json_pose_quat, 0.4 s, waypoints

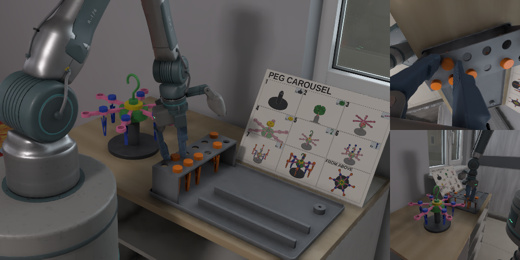R 458 -117 113, 9 -9 -99, 70 -70 13, 33. Base. Camera -744 -704 835, 82 37 -44, 43 -90 3
{"arm": {"position": [0.458, -0.117, 0.113], "rotation": [0.059, 0.923, 0.381, 0.022], "gripper": 0.033}, "base": [0.000, 0.000, 0.000]}

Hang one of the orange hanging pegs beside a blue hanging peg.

{"arm": {"position": [0.457, -0.116, 0.108], "rotation": [0.063, 0.922, 0.380, 0.023]}}
